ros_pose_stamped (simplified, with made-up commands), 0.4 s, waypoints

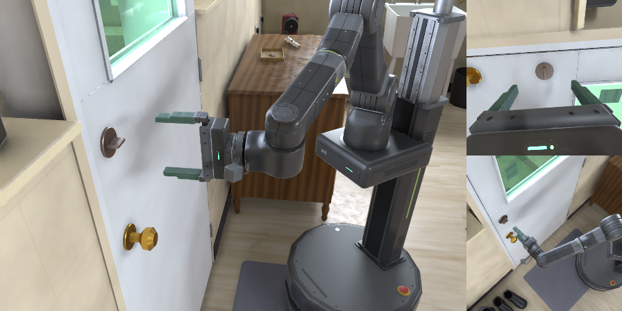R 791 185 1150, 81 -58 0, 2 2 100, 110. Camera 956 816 1512, -37 -77 -52, -89 45 -2
pose: {position: {x: 0.7906, y: 0.1854, z: 1.1496}, orientation: {x: 0.626, y: 0.332, z: 0.315, w: 0.632}}
gripper: {position: 0.1100}

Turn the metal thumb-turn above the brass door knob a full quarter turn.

finished: true
